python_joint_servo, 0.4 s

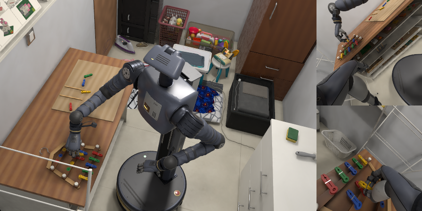R joints 10 32 -19 109 49 -71 -21, 474 -180 73, -1 2 -100, 68 73 1, 10, tips 16 34 125, 22 59 125, 3 58 124, -11 47 116, -21 39 60. L joints -45 10 -2 140 35 -71 -55, 199 137 35, 0 0 -100, -50 86 0, 96, tips 15 12 123, 21 -106 124, 4 -106 125, -13 -107 122, -28 -104 102. Torso joints 732. Base. Camera 870 747 1622, -49 -46 -74, -77 63 11
right.servo_j([0.183, 0.560, -0.328, 1.901, 0.852, -1.241, -0.358])
right.gripper.move(0.010)
right.move_thumb(0.016, 0.034, 0.125)
right.move_index(0.022, 0.059, 0.125)
right.move_middle(0.003, 0.058, 0.124)
right.move_ring(-0.011, 0.047, 0.116)
right.move_little(-0.021, 0.039, 0.060)
left.servo_j([-0.792, 0.176, -0.036, 2.438, 0.614, -1.238, -0.958])
left.gripper.move(0.096)
left.move_thumb(0.015, 0.012, 0.123)
left.move_index(0.021, -0.106, 0.124)
left.move_middle(0.004, -0.106, 0.125)
left.move_ring(-0.013, -0.107, 0.122)
left.move_little(-0.028, -0.104, 0.102)
torso.move(0.732)
base.move(0.000, 0.000, 0.000)

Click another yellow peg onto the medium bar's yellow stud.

right.servo_j([0.213, 0.408, -0.377, 1.836, 0.549, -1.216, -0.105])
right.gripper.move(0.000)
right.move_thumb(0.016, 0.043, 0.122)
right.move_index(0.021, 0.055, 0.124)
right.move_middle(0.004, 0.056, 0.123)
right.move_ring(-0.011, 0.048, 0.117)
left.servo_j([-0.793, 0.175, -0.039, 2.437, 0.612, -1.236, -0.959])
